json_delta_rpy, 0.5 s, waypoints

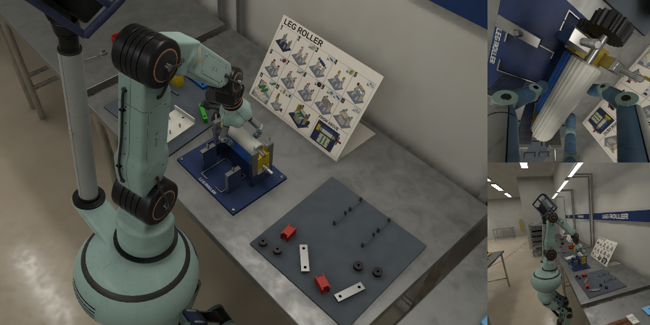R 346 84 993, 25 2 -97, 97 0 25, 65, tips 0 -44 147, 32 21 146, -32 22 146. Base. Camera -339 -729 2076, 43 50 -75, 76 -65 0

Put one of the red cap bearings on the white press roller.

{"arm": {"position": {"x": -9.4, "y": -5.4, "z": 50.6}, "rotation": {"roll": 0.2, "pitch": 0.1, "yaw": -1.3}, "grip": 0.44, "thumb": {"thumb_x": 0.0, "thumb_y": 6.0, "thumb_z": 0.2}, "index": {"index_x": 0.9, "index_y": -2.2, "index_z": 1.2}, "middle": {"middle_x": -1.2, "middle_y": -3.4, "middle_z": 0.9}}}
